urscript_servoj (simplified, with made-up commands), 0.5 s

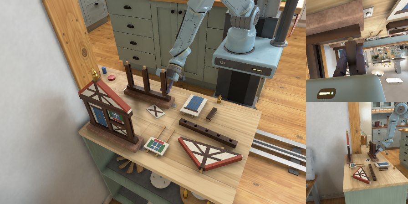R joints 8 48 -26 126 -27 -59 43, 557 -191 82, 73 0 -68, 0 100 -1, 21. Torso joints 475. Base. Camera 1226 212 716, -60 -44 -67, -52 85 -9
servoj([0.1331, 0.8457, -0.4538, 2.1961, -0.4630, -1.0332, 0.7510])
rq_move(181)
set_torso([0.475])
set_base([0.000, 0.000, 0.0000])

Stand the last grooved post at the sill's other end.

servoj([0.1395, 0.8714, -0.4441, 2.1910, -0.4370, -1.0518, 0.7392])
rq_move(255)
